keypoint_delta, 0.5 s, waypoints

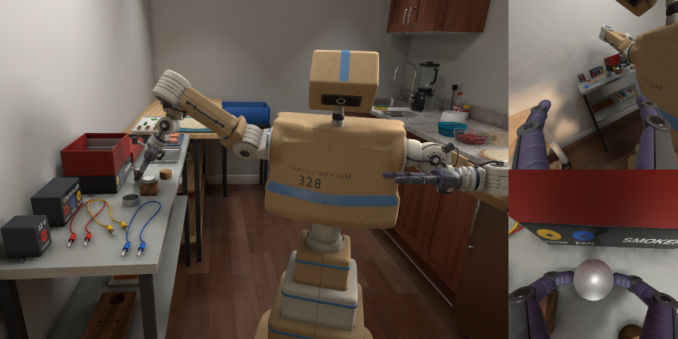R -425 496 1266, -53 85 -6, -11 0 99, 49, tips 0 -33 131, 0 33 132. L 355 310 833, -98 7 17, 18 27 95, 126, tips 0 75 146, 0 -74 147. Base. Camera 525, 1 34 94, 100 -3 0

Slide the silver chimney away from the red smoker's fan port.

R500500500498500518502500481t500511499i500490498 L500500500 B500500500
